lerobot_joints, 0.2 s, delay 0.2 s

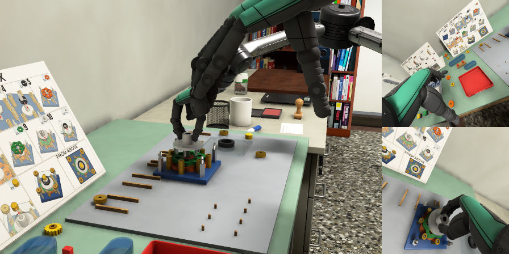R joints 130 50 -115 106 -115 73 -95, 616 -221 102, 2 0 -100, 91 -42 2, 19, tips 15 29 124, 24 64 125, 6 63 125, -10 43 56, -22 42 51. L joints 115 82 -52 126 93 -100 43, 423 292 307, 0 0 -100, -100 0 0, 96, tips 15 12 123, 21 -106 124, 4 -106 125, -13 -107 122, -28 -104 102. Torso joints 130. Base. Camera 401 732 408, 21 -94 -28, -98 -22 1
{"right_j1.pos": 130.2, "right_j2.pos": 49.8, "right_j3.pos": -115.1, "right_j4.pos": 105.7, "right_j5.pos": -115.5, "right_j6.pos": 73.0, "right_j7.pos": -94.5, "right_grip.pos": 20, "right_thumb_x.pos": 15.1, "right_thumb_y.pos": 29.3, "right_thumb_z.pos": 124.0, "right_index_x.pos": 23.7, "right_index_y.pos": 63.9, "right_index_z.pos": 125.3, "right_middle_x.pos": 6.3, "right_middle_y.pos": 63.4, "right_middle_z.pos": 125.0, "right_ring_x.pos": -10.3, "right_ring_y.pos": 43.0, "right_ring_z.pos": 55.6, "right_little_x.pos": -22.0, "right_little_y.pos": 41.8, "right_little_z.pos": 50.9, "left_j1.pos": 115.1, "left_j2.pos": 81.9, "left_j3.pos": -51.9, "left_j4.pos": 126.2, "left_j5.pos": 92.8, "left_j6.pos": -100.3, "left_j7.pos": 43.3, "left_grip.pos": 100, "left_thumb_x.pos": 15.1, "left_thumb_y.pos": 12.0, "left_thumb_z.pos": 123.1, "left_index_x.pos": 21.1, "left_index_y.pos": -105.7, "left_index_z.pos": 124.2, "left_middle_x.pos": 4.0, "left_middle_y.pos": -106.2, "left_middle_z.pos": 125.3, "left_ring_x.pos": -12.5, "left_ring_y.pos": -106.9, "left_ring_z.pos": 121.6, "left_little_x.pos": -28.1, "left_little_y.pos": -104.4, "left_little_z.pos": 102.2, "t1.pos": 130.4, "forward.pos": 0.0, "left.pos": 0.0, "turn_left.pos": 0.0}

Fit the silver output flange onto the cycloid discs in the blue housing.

{"right_j1.pos": 129.2, "right_j2.pos": 49.9, "right_j3.pos": -115.5, "right_j4.pos": 106.0, "right_j5.pos": -116.7, "right_j6.pos": 72.3, "right_j7.pos": -93.5, "right_grip.pos": 5, "right_thumb_x.pos": 16.2, "right_thumb_y.pos": 47.1, "right_thumb_z.pos": 118.6, "right_index_x.pos": 22.2, "right_index_y.pos": 54.9, "right_index_z.pos": 122.9, "right_middle_x.pos": 6.0, "right_middle_y.pos": 55.4, "right_middle_z.pos": 121.7, "right_ring_x.pos": -10.5, "right_ring_y.pos": 42.7, "right_ring_z.pos": 55.6, "right_little_x.pos": -21.3, "right_little_y.pos": 41.0, "right_little_z.pos": 51.7, "left_j1.pos": 115.1, "left_j2.pos": 81.9, "left_j3.pos": -51.9, "left_j4.pos": 126.3, "left_j5.pos": 92.8, "left_j6.pos": -100.3, "left_j7.pos": 43.3, "left_grip.pos": 100, "left_thumb_x.pos": 15.1, "left_thumb_y.pos": 12.0, "left_thumb_z.pos": 123.1, "left_index_x.pos": 21.1, "left_index_y.pos": -105.7, "left_index_z.pos": 124.2, "left_middle_x.pos": 4.0, "left_middle_y.pos": -106.2, "left_middle_z.pos": 125.3, "left_ring_x.pos": -12.5, "left_ring_y.pos": -106.9, "left_ring_z.pos": 121.6, "left_little_x.pos": -28.1, "left_little_y.pos": -104.4, "left_little_z.pos": 102.2, "t1.pos": 130.4, "forward.pos": 0.0, "left.pos": -0.1, "turn_left.pos": 0.0}
